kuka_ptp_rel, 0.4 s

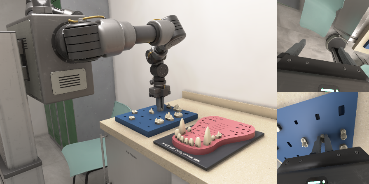R joints 96 3 -121 78 -61 12 -100, 565 -73 40, 0 0 -100, 100 -7 0, 12. L joints -23 130 19 118 -63 27 140, 414 457 268, 0 0 -100, 0 -100 0, 110. Torso joints 813. Base. Camera -233 -853 400, 62 75 -23, 76 -65 -5

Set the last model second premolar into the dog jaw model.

R: PTP_REL {A1 3.90, A2 0.85, A3 0.34, A4 2.93, A5 -0.74, A6 2.31, A7 2.01}
R: GRIP(0.0)
L: PTP_REL {A1 0.16, A2 0.06, A3 0.02, A4 -0.02, A5 -0.09, A6 0.17, A7 -0.02}
SET_torso({t1 -1.2})
